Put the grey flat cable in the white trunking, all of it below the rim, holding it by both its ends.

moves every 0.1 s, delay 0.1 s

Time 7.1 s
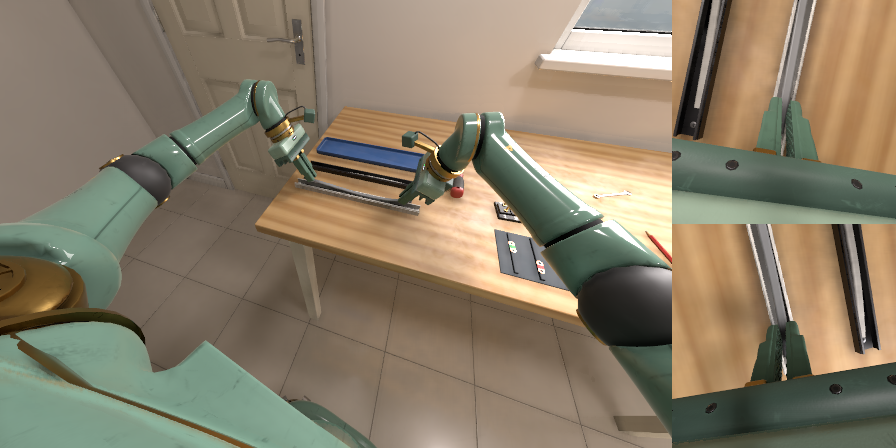C550 R543599355470591529536483592007e578557268 L483599375548587485471500404007e417561324

R500503500501503502500e502506498
R500501500500501501516 L500502500500500499515
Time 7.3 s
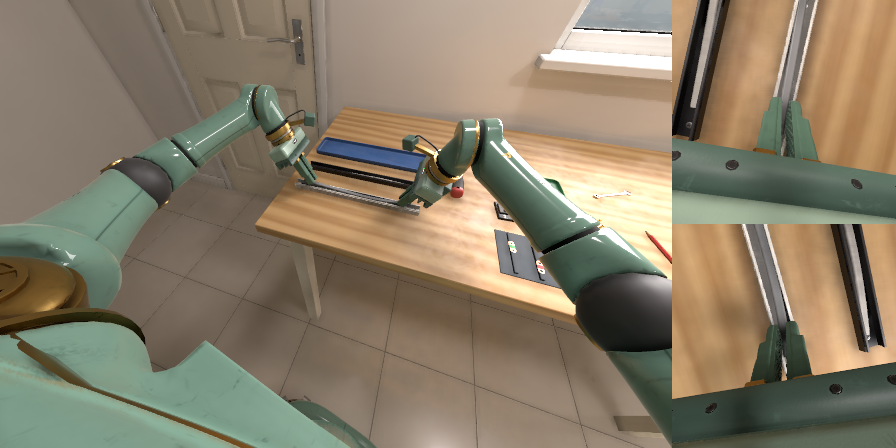C550 R543600355470590531540483590007e578559268 L483600375549586486472500404007e416563324

L500500499500500500500
R499500499
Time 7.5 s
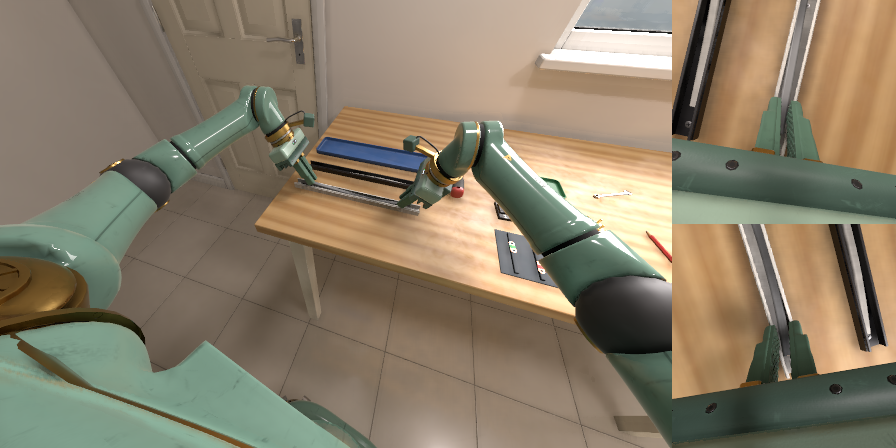C550 R543601355469590531541483590023e578559267 L483601375549586486472500404021e416563324

hold
hold
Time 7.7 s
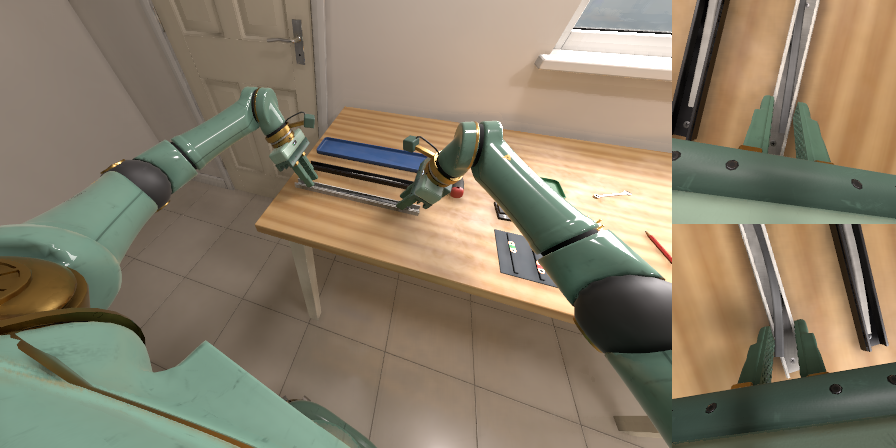C550 R543601355469590531541483590023e578560268 L483601375549586486472500404022e416563324

hold
R498496498500497504500 L500495498500501499500
R496493496499495508500 L502491495500503499500
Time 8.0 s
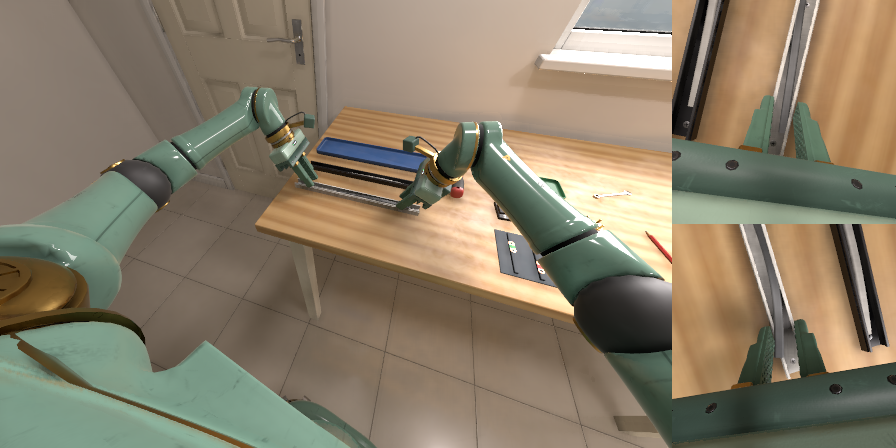C550 R543601355469590531540483590023e578560268 L483601375549586486472500404022e416563324

R490494491497493510500 L504492488499503498500
R485497486497493509500 L506498484499503498500
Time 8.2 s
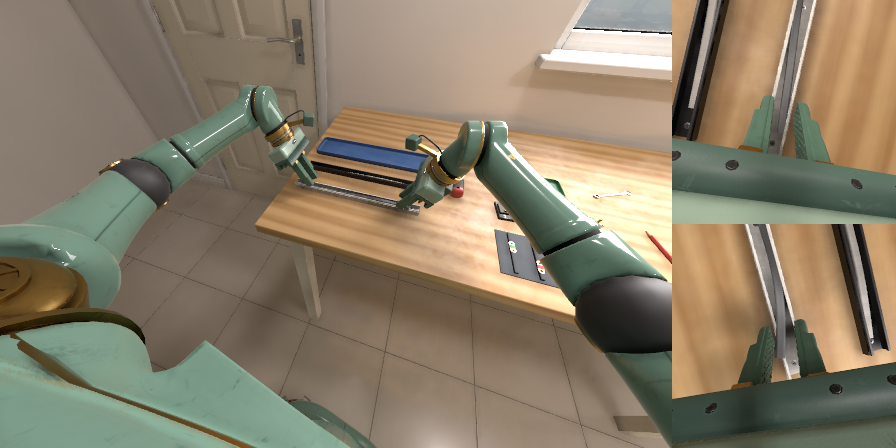C550 R542599354461588528537487592023e578560267 L484599373549586485470500405022e415562323

R488501490499496506500 L504504488
R496505497 L502506496
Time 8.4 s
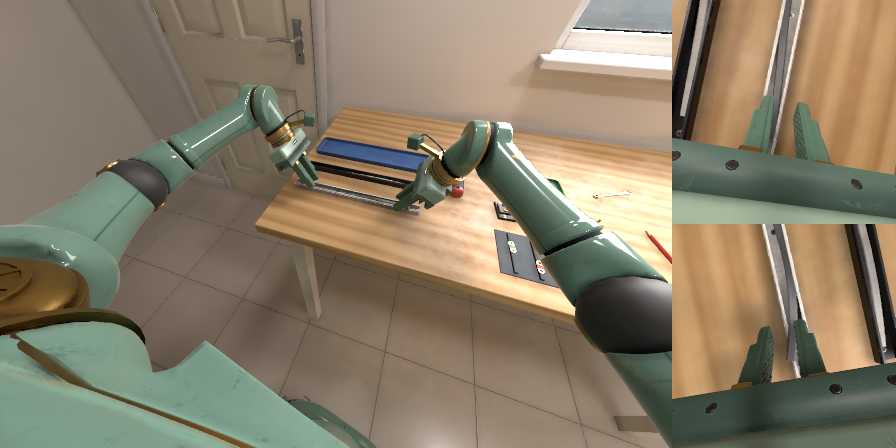C550 R539599352456586525534490593023e579560267 L485599371550585483469500405022e415563323

R500507502 L501506500
R501506503 L500506500
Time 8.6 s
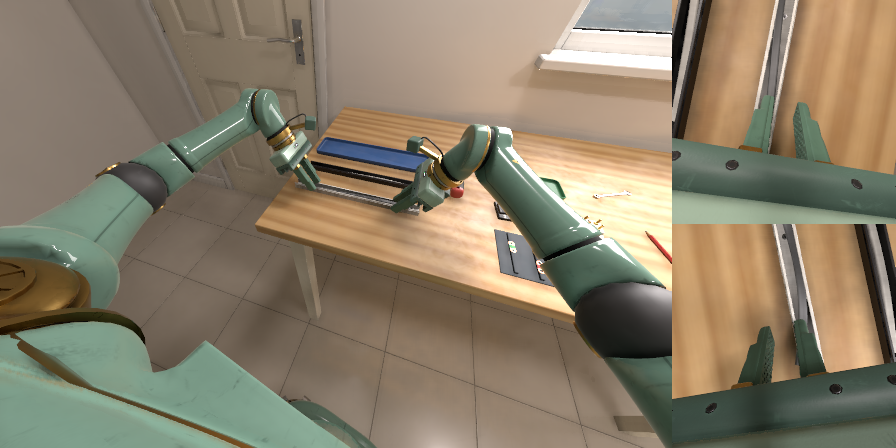C550 R538600351454585525534491594023e579562267 L485600370550585483468500405022e414564323

R501505503 L500504500
R501505502 L500503500
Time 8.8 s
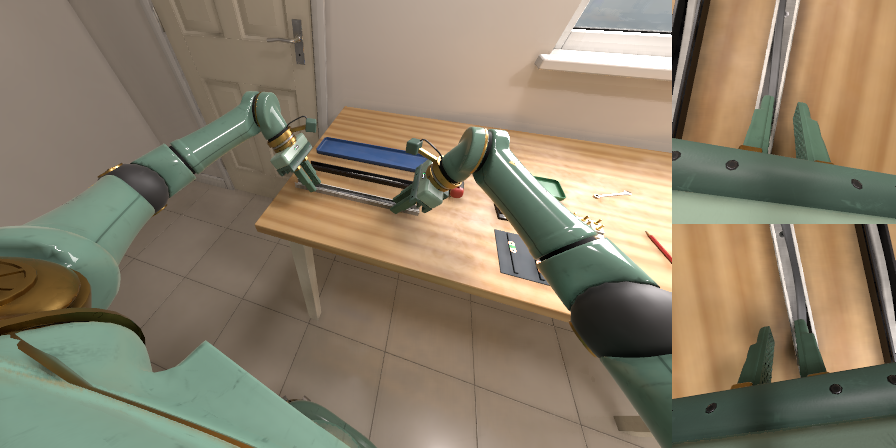C550 R538601352454585525534491594023e578562267 L485602370550585483468500405022e415564323

R500505501 L500502500
R499504499 L499502499
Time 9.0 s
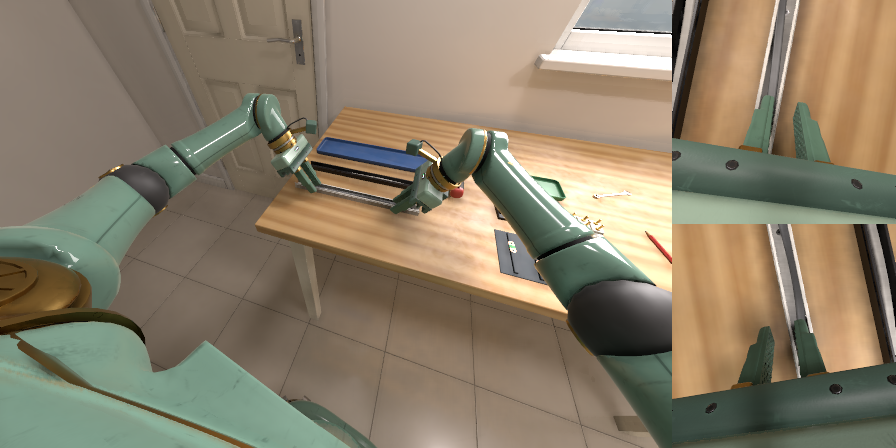C550 R539603352454585525534491594022e577562267 L485603370550585483468500405022e415565322

hold
R500500499
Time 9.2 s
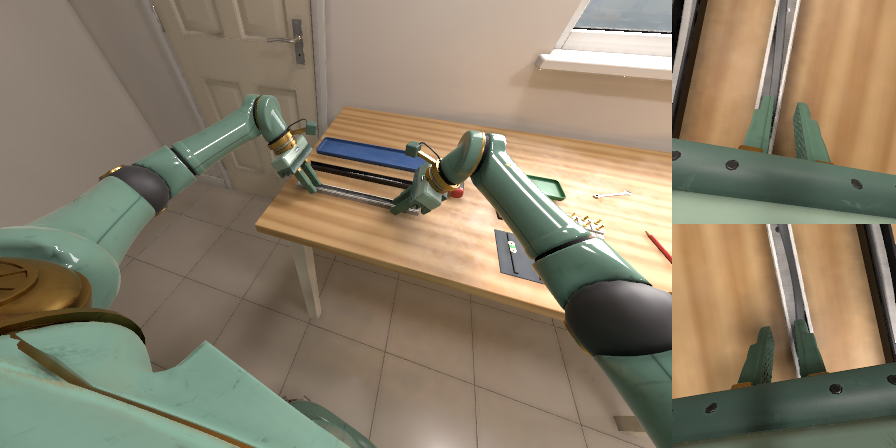C550 R538603352454585525533491594023e577562267 L485603370550585483468500405022e415565322

L500499500
hold
R500498500 L500498499
R500489500 L500489499e501499501
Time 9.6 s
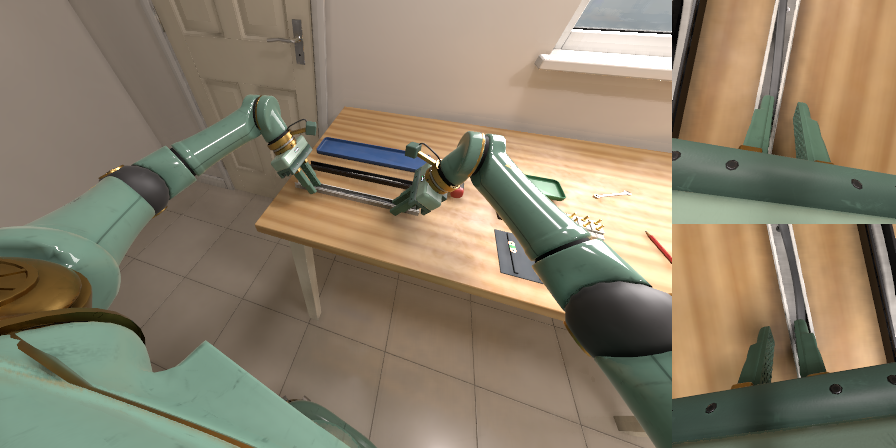C550 R538603352454585525534491594023e577562267 L485603370550585483468500405022e415565322

R500477498 L499477499501500500500
R505463493504500499500 L492463498506500498500
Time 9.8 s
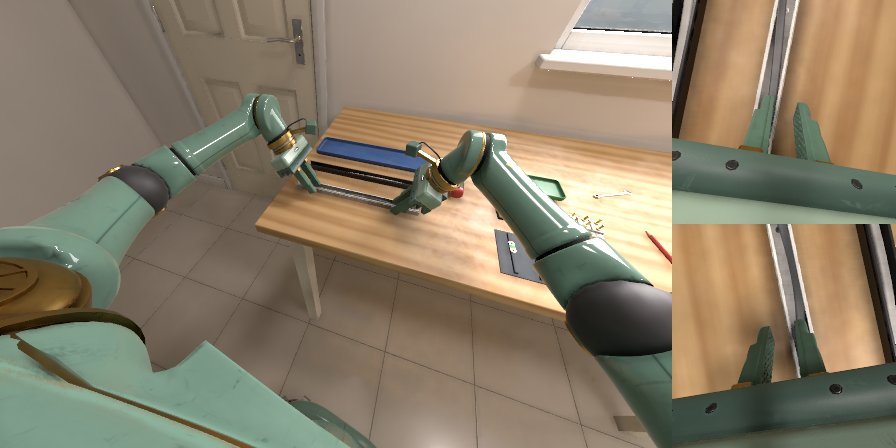C550 R538602352454585525534491594023e577561267 L485601370550585483468500405022e415565322

R511455487508499498527 L484454497511501496528
R516453481510499497500e535497484 L477453495513501495500
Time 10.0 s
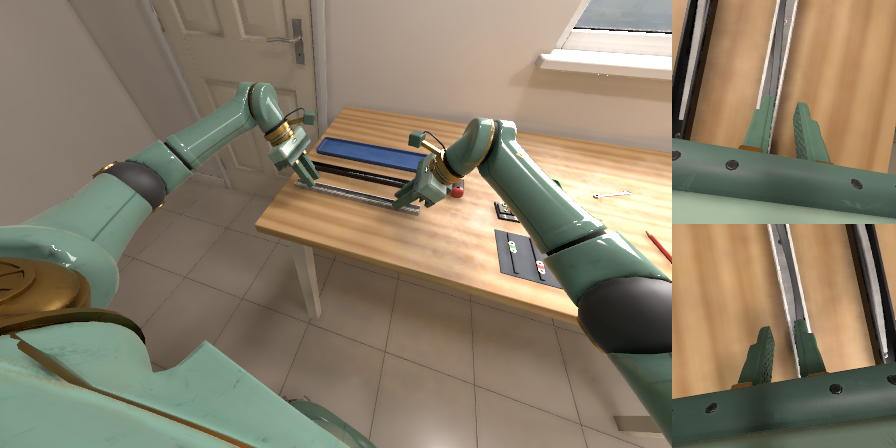C550 R540592351455585528534487593023e585559265 L483592370552585488468506405022e409560321

R518457479510500497540 L474458495512501495538
R516467482508500498500 L476467496510501496500
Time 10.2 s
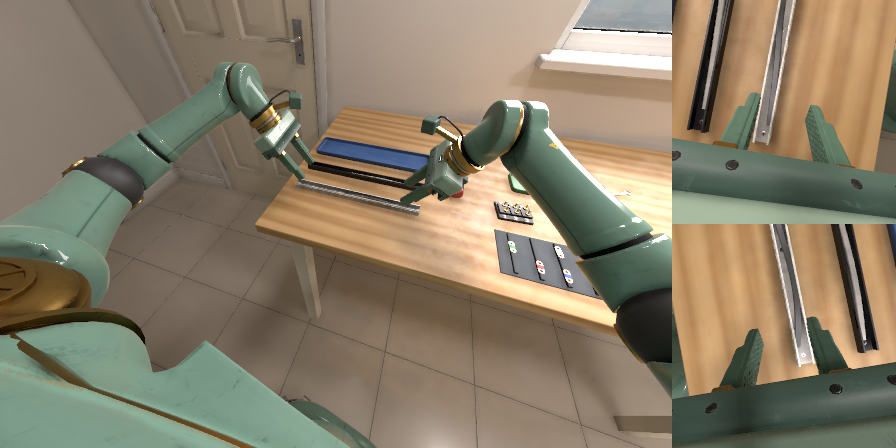C550 R542585348456584533533481593050e588558263 L479584369554584494468514406050e406559320

R512477486505499499500 L482477497507501497500
R507487492502499500500 L490488499504500499500
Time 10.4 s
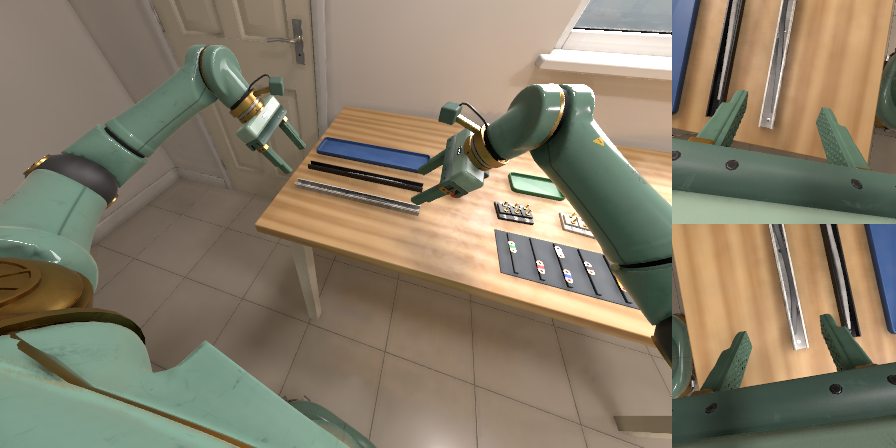C550 R546576344458582539532474591071e596558259 L473576368557582502468524408071e398554315

R503495497501500500500
hold
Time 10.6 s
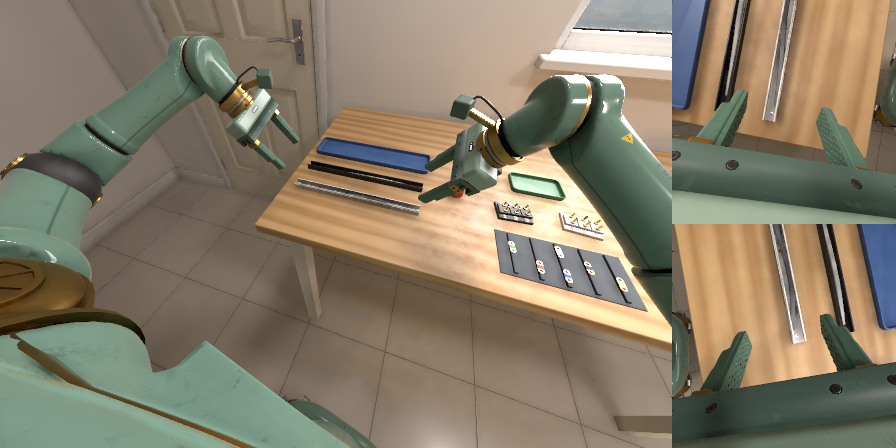C550 R548574342458582540532472591071e597557258 L472574368557582504468526409071e397554315

hold
hold
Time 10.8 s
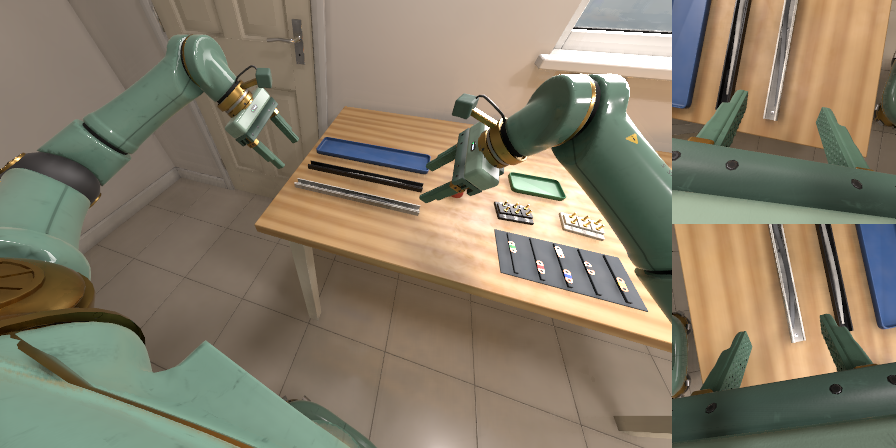C550 R548574342458581540532472590071e597557258 L472574368557582503468526409071e397554315

hold
hold
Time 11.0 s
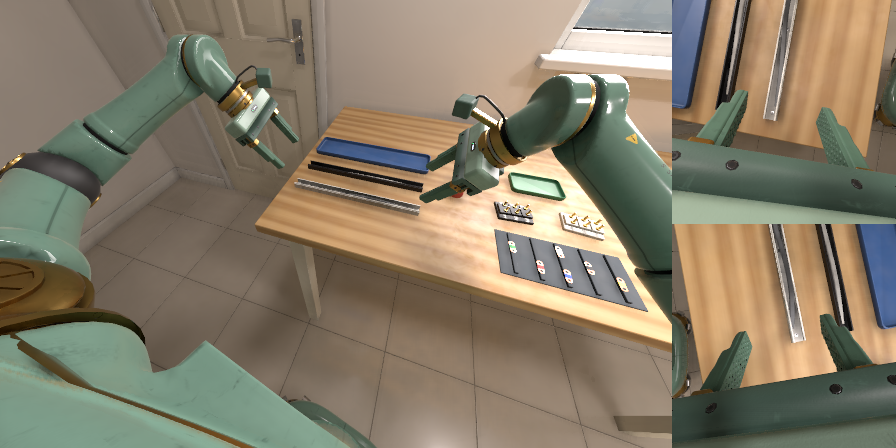C550 R548574342458581540532472591071e597557258 L472574368557582503468526409071e397554315

hold
L500499499
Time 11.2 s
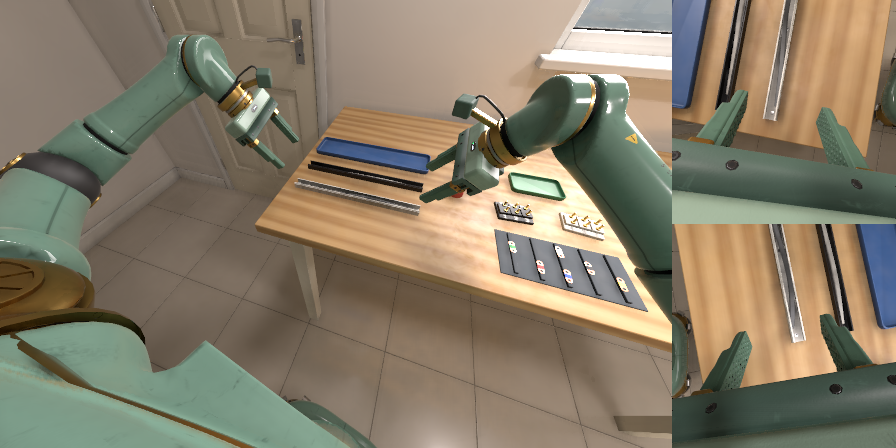C550 R548574342458582540532472591071e597557258 L472574368557582503468526409071e397554315

hold
hold
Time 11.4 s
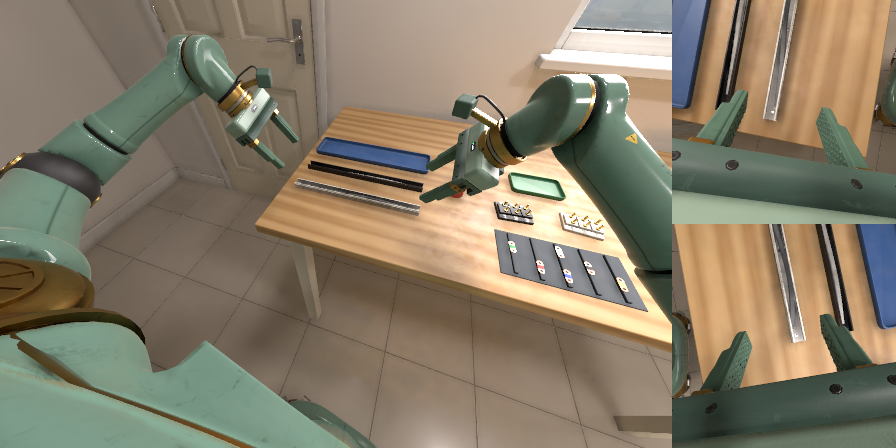C550 R548574342458582540532472591071e597557258 L472574368557582503468526409071e397554315

hold
hold
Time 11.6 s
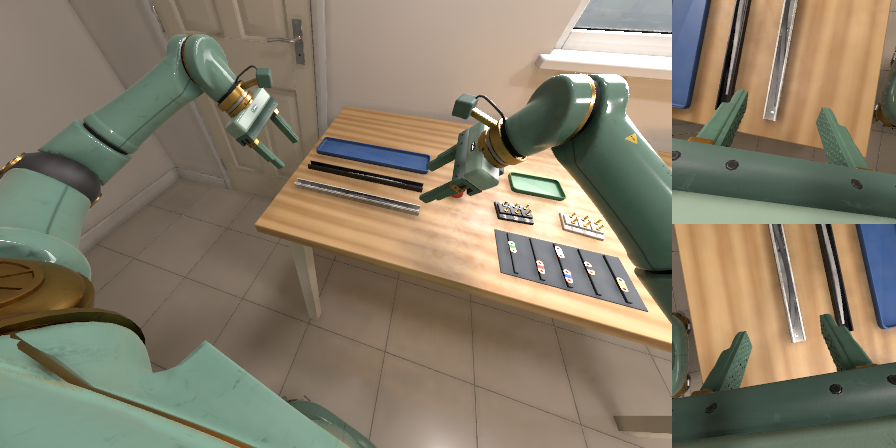C550 R548574342458582540532472591071e597557258 L472574368557582503468526409071e397554315

done
